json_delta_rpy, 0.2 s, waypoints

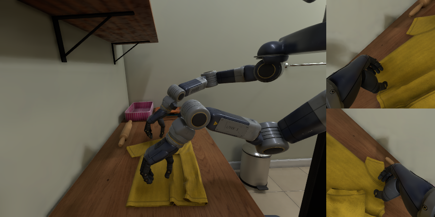R 614 -172 62, 0 0 -100, 99 12 0, 34, tips 15 22 125, 21 71 125, 4 71 125, -12 71 121, -27 74 110. L 576 108 57, -1 0 -100, -100 -1 1, 35, tips 15 -21 125, 21 -72 126, 4 -70 126, -12 -72 122, -28 -73 109. Base. Camera 521 521 394, 7 -96 -27, -100 -6 -5

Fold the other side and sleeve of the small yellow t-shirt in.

{"right": {"position": {"x": 27.9, "y": 10.9, "z": 0.0}, "rotation": {"roll": 0.1, "pitch": 0.1, "yaw": 5.0}, "grip": 0.31, "thumb": {"thumb_x": 0.0, "thumb_y": 1.7, "thumb_z": 0.0}, "index": {"index_x": 0.0, "index_y": -1.4, "index_z": 0.1}, "middle": {"middle_x": 0.0, "middle_y": -1.7, "middle_z": 0.0}, "ring": {"ring_x": 0.0, "ring_y": -1.1, "ring_z": 0.0}, "little": {"little_x": 0.1, "little_y": -1.9, "little_z": -0.1}}, "left": {"position": {"x": 17.7, "y": 12.9, "z": 0.3}, "rotation": {"roll": 0.0, "pitch": -0.1, "yaw": 0.2}, "grip": 0.27, "thumb": {"thumb_x": 1.0, "thumb_y": -9.0, "thumb_z": -2.0}, "index": {"index_x": 0.0, "index_y": 6.0, "index_z": -1.0}, "middle": {"middle_x": 0.0, "middle_y": 2.0, "middle_z": -1.0}, "ring": {"ring_x": 0.0, "ring_y": 1.8, "ring_z": 0.0}, "little": {"little_x": 0.0, "little_y": 1.2, "little_z": 0.1}}, "base": {"forward": -0.2, "left": 0.0, "turn_left": 0.0}}
